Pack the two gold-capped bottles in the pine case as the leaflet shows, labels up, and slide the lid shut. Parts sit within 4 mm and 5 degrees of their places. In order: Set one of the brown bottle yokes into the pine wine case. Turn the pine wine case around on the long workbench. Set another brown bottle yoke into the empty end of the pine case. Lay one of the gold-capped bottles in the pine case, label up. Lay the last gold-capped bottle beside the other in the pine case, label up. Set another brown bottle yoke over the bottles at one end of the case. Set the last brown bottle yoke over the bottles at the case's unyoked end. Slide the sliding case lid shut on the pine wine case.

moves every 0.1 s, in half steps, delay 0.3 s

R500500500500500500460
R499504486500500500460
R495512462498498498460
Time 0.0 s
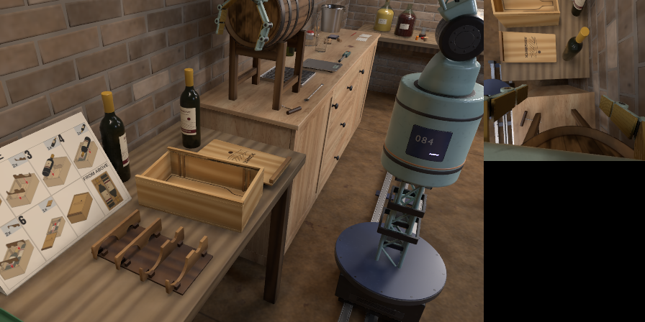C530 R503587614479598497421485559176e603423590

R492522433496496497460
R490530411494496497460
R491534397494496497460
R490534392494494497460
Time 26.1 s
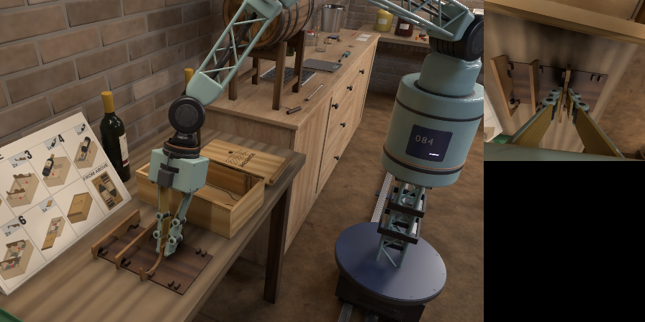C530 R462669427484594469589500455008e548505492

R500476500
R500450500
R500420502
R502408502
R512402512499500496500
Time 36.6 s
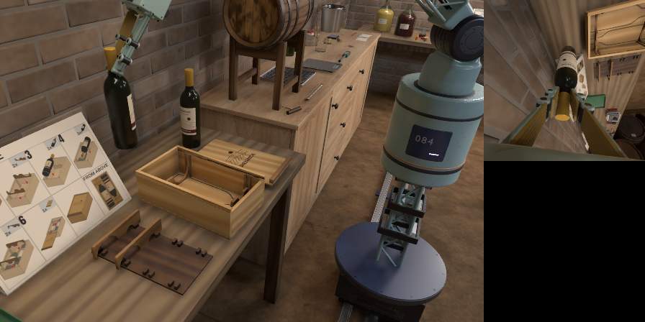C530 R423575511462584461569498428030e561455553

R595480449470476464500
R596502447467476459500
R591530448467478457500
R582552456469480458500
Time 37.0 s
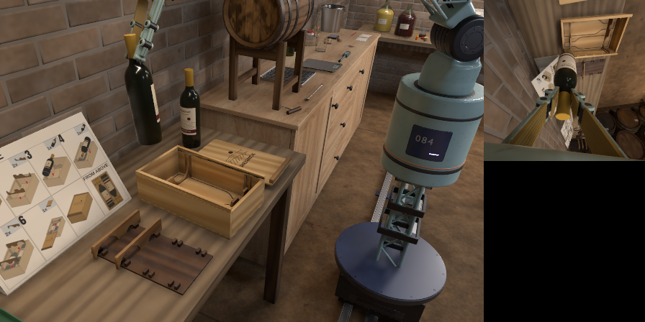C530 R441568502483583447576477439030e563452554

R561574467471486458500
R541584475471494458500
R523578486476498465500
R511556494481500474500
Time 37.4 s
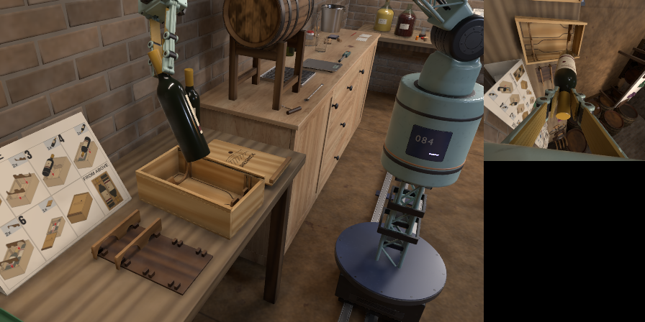C530 R458582492517570430569441458030e551467556

R506526499488502486500
hold
hold
hold
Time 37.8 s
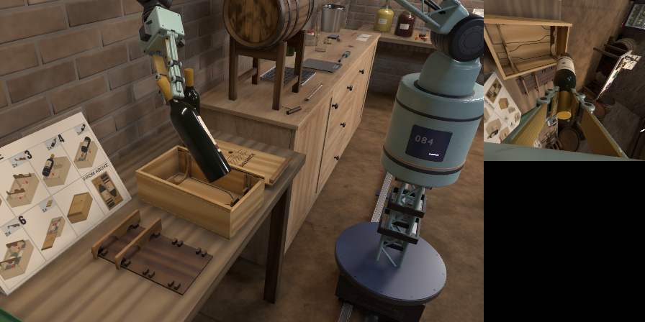C530 R460594490526560424560429464030e541483558

R501516492496494489500
R503540482498492487500
R504562480498494489500
R507564485497498493500
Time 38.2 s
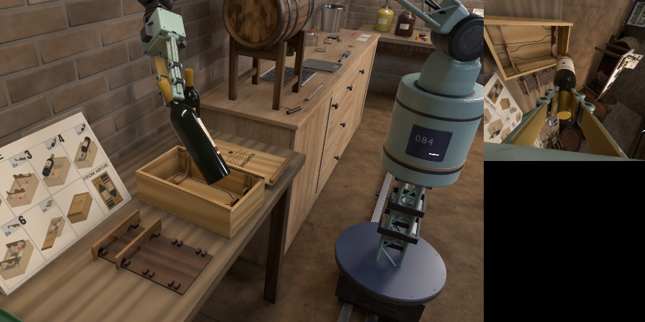C530 R461594490526562426561430463030e541483557

R507566493495500493500
R507564497
R504552499
R504534501
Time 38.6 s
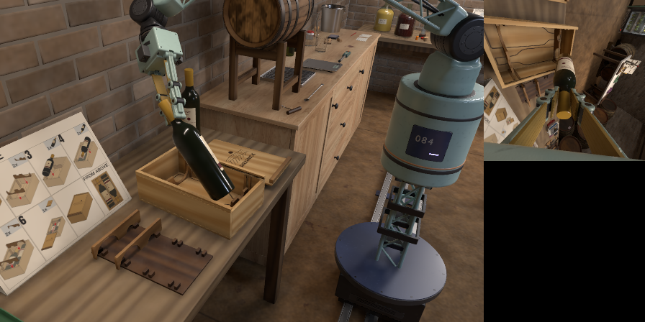C530 R462609486530563428561429463030e536493553

R504524501497502493500
R502524502498504491500
R497516504503512486500
R491514506506522481500
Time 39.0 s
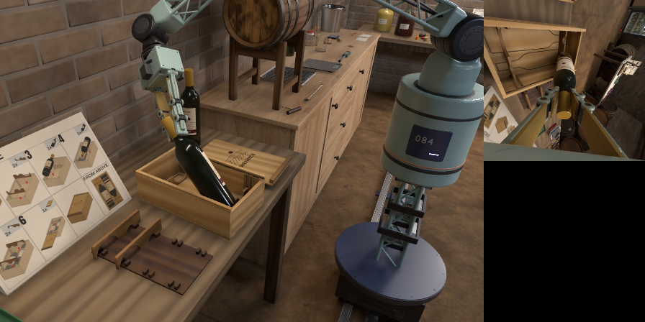C530 R462621486530563428560429463030e533498553

R491514506510528479500
R490514508512530482500
R490512508512528482500
R490512508514530482500
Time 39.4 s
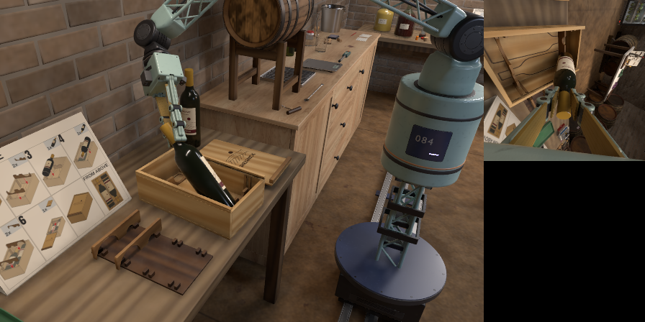C530 R461624487527564428547426452030e533500554

R491512506515530485500
R493512505517530487500
R491512504519530485500
R491516504519528483500
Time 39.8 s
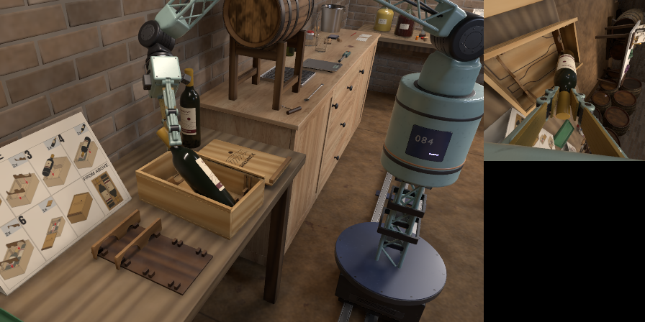C530 R459628488520569430526427436030e534496553

R491518502519526483500
R491518502519526485500
R493518503519524483500
R491518502521524484500
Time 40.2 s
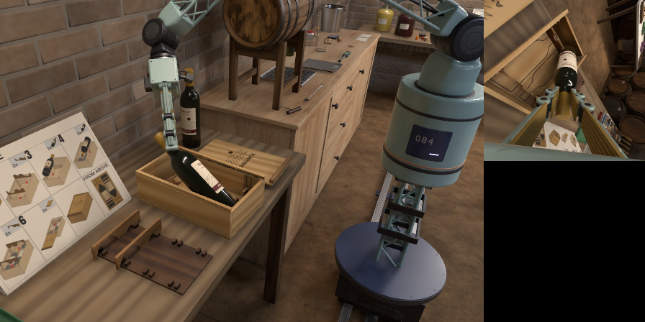C530 R457632489514577438500437422029e536493551

R489522502522524482500
R492524500522524482500
R490528500521522484500
R489530502523522484500
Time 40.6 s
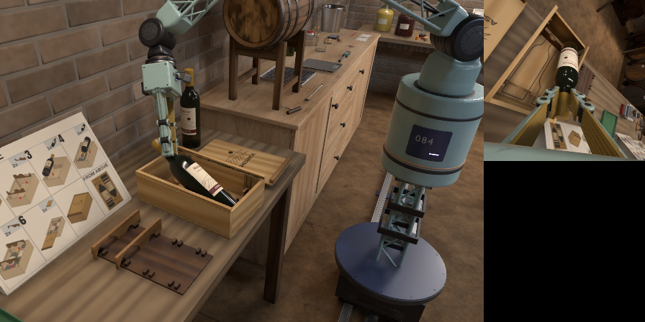C530 R455636490515583447481450416029e536494546

R489538502523520484500
R490546500521518486500
R489550502512514490500
R493546503505510495500
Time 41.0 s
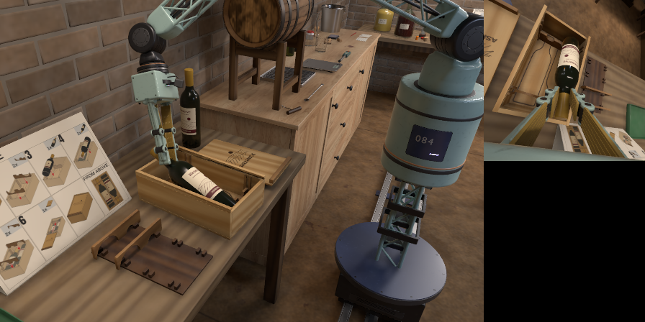C530 R453643490520589459462469413030e533502540

R498526502
R500508500
hold
hold
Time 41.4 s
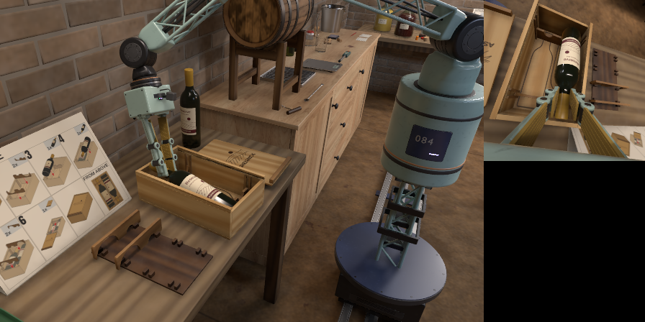C530 R452653490524590463454476414029e530512538

R500512500498502500500
R500528502496504497500
R500538502495504495500
R500534502496504497500
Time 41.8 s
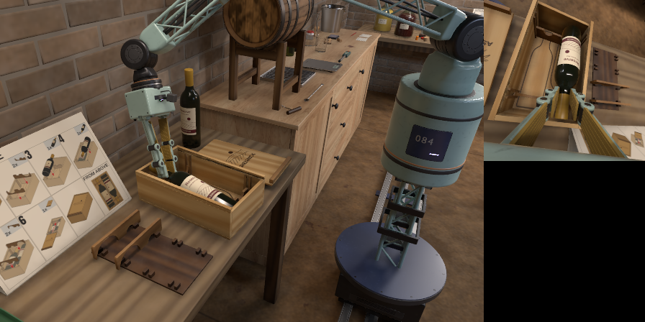C530 R452653490523590463454476414029e530512538

R500526502498504500500
R500524500501502504510
R503512496502502502509
hold
